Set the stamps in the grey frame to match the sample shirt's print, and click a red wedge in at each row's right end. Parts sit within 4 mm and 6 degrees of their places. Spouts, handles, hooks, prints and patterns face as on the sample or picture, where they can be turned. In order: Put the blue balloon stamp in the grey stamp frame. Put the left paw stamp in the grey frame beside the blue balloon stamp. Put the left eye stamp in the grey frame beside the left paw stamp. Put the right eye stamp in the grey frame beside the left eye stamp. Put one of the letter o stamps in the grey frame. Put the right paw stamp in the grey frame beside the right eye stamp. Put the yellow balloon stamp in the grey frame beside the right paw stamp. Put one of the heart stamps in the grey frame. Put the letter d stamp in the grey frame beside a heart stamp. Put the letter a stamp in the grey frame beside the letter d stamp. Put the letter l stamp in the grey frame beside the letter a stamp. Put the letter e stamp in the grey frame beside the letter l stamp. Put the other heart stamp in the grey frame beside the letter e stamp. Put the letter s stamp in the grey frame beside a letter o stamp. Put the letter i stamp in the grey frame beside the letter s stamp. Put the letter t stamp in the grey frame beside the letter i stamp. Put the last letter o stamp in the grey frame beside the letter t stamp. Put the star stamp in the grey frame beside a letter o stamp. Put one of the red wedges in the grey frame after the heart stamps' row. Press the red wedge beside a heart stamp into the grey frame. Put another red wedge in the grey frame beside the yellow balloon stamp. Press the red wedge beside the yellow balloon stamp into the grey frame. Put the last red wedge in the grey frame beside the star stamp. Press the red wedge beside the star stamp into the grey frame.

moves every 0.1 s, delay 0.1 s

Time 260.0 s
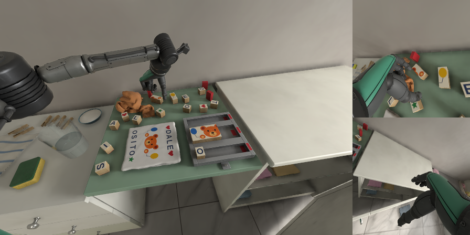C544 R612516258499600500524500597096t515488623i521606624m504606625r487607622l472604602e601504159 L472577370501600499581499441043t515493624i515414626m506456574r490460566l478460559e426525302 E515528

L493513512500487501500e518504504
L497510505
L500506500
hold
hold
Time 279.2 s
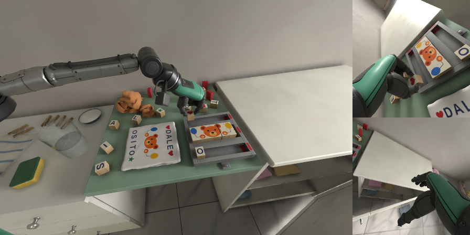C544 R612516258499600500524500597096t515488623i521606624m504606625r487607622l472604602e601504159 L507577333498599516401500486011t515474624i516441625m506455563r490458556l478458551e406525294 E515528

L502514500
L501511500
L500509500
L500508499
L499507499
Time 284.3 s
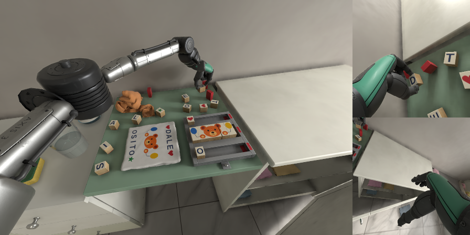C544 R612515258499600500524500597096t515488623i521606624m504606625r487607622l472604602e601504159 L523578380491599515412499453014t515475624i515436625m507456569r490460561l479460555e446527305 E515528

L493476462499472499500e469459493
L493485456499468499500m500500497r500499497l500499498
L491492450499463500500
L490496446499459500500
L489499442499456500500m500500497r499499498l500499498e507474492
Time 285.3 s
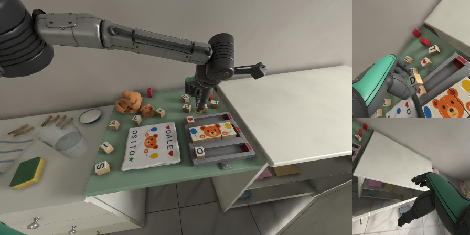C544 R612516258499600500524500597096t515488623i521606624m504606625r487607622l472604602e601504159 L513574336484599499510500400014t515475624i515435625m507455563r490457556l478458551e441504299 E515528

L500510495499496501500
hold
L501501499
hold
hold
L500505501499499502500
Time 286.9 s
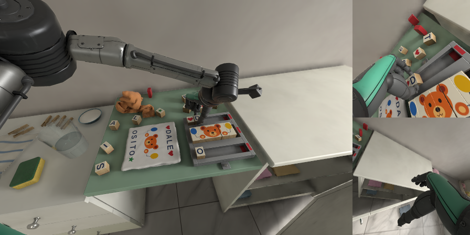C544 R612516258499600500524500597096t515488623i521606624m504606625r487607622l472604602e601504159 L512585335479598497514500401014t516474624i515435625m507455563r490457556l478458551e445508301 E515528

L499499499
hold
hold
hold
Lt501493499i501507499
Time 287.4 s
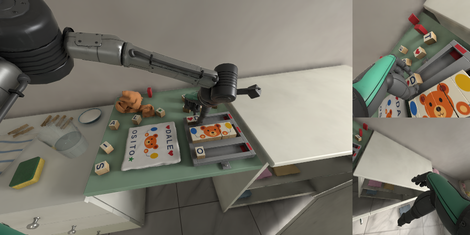C544 R612515258499600500524500597096t515488623i521606624m504606625r487607622l472604602e601504159 L512585334480598497515500401014t516474624i515435625m507455563r490457556l478458551e445507300 E515528

L501499500t499500500i500501500
Lt500501500i500499500
Lt500502500i500499500
Lt500502500i500498500
L500499500t500502500i500497500
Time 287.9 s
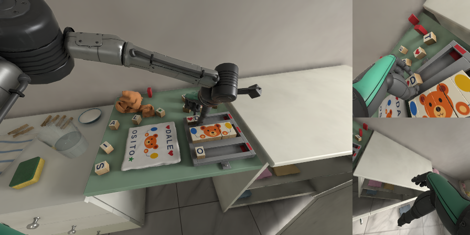C544 R612516258499600500524500597096t515488623i521606624m504606625r487607622l472604602e601504159 L512584334480598497514500401018t515477624i515433626m507455563r490457556l478458551e445507300 E515528

L499492500t500504500i500494500m500501504r500502504l500501501
L497485500t500503500m500502507r500501504l501502505
L488481500t500501500m499501509r500502507l500501504
L476482500500502501500l500501503
L458488501500503502500m500499504r500500503l500500502e460490492
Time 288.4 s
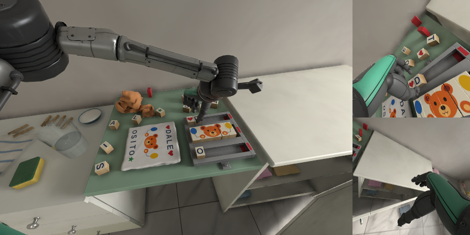C544 R612516258499600500524500597096t515488623i521606624m504606625r487607622l472604602e600504159 L510580334480598497515500401023t515480624i515427626m507457569r490459560l479460555e442505300 E515528

L443495501499504503500m500500502r500500502e448492488
L433499500499504504500m500500502r500500502l500500502
L430500500499505504500
L430501500499505504500r500500502l500500502
L430500501499505504500t500501500
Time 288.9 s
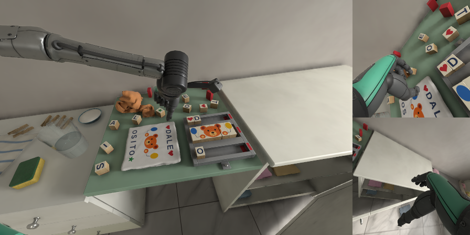C544 R612516258499600500524500597096t515488623i521606624m504606625r487607622l472604602e601504159 L479577335474597498507499400023t515479624i515427626m506457574r490459565l478460558e410505290 E515528

L430500501500504504500e437530464
L430500500500504504500l501500501e439541458
L431500500500504504500r500501500
L435502500500504504500
L448505500500503504500
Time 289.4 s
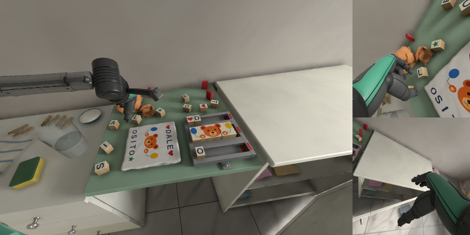C544 R612515258499600500524500597096t515488623i521606624m504606625r487607622l472604602e601504159 L445577335469595500498499400024t515480624i515427626m506457574r490460566l479460559e382523268 E515528

L464511500500502503500l500501500
L481512500
L493511500
L499506500
hold
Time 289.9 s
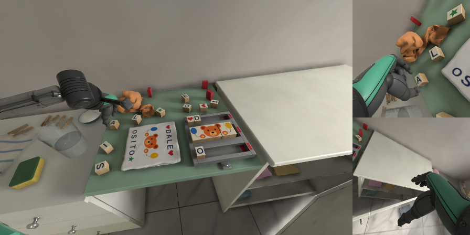C544 R612515258499600500524500597096t515488623i521606624m504606625r487607622l472604602e601504159 L432581335466594501496499400024t515480624i515427626m506457574r490460566l479461559e377529260 E515528

hold
hold
L500506500t500495500i500507499
L499512500
L499513500i500506500
L500509500t500497500i500504500
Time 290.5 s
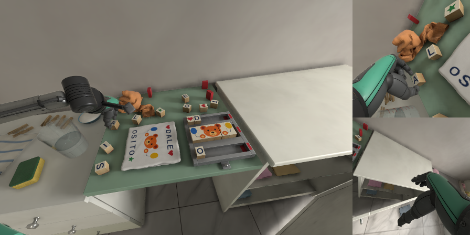C544 R612515258499600500524500597096t515488623i521606624m504606625r487607622l472604602e601504159 L432585335466594501496499400016t515476624i515432625m506457574r490460566l479461559e377530261 E515528

L500505500t500497500i500504500
Lt500501500i500501500
Lt500495499i501506499m500500499r500499499
L500499500t501490498i502511497m500500497r500500497l501499498
L504493500t501486497i502514496
L510485500m500500497r500500497l501500497
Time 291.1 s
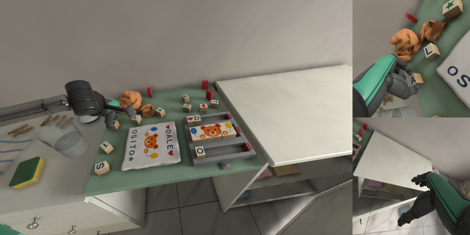C544 R612515258499600500524500597096t515488623i521606624m504606625r487607622l472604602e601504159 L432586335466594501496499400014t515475624i516435625m506457571r490460564l479461558e377530261 E515528

L526472500500499500500t501485496i501513496m500500497r500500497l500500497
L542464500500498500500m500500497r500500497e522476536
L558469500500497500500m500500497r500500497l500500498
L567484500500496500500t501486497i502514496m500500497r500500497l500499498
L571494500500496500500
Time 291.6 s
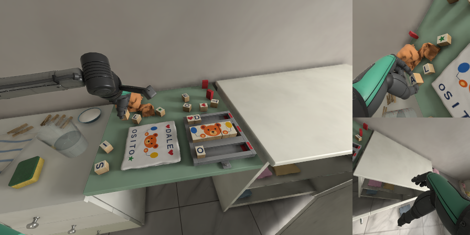C544 R612515258499600500524500597096t515488623i521606624m504606625r487607622l472604602e601503159 L450573335466594500499499400013t515474624i515435625m506457568r490460560l479461555e385521273 E515528

L571498500500496500500m500500497r500499498l500499498e564473546
L571499499500496500500e568478539
L571499499500496500500e569485532
L571501499500496499500m500499498r499499499l500499499e571494526
L571500500500497499500e571497518
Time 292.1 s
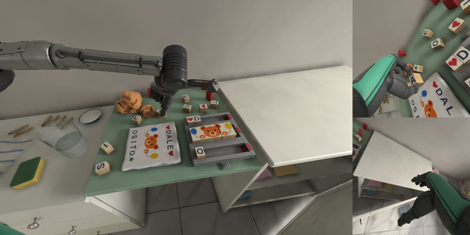C544 R612516258499600500524500597096t515488623i521606624m504606625r487607622l472604602e601504159 L489573335466594496508499400014t515474624i515435625m506456564r490459557l478459552e424510298 E515528

L569499500500497500500e570502512
L564500499500497500500m500499500r500499499l500499499e566505506
L550503499501497499500e553505501
L535505499501498499500
L517507500
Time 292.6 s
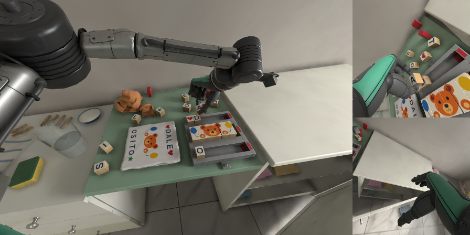C544 R612515258499600500524500597096t515488623i521606624m504606625r487607622l472604602e600504159 L517574335466594495513499401014t515474624i515435625m506455563r490458556l478458551e453511301 E515528

L506509500
hold
L500502500
hold
hold
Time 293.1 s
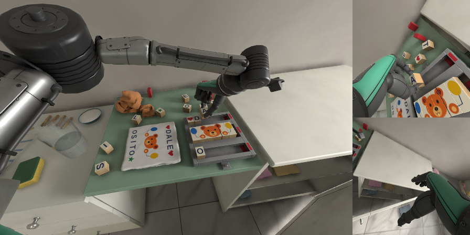C544 R612516258499600500524500597096t515488623i521606624m504606625r487607622l472604602e601504159 L519577335466594495513499401014t515474624i515435625m506455563r490458556l478458551e455513301 E515528

hold
L500505501499500501500
L500511502
L500513501
L500511500
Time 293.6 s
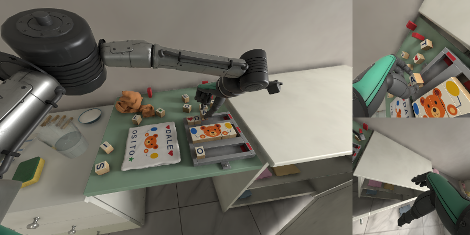C544 R612516258499600500524500597096t515488623i521606624m504606625r487607622l472604602e601504159 L519579335465594494513499401014t515474624i515435625m506455563r490458556l478458551e456514302 E515528

L500509500
L499509500
L499507500
L498506499
L498504500
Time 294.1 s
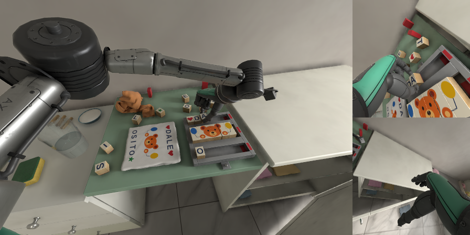C544 R612516258499600500524500597096t515488623i521606624m504606625r487607622l472604602e601504159 L519584335465594494513499401014t515474624i515435625m506455563r490458556l478458551e456517302 E515528

L498502500
L498500500
hold
hold
L500500500500500501500
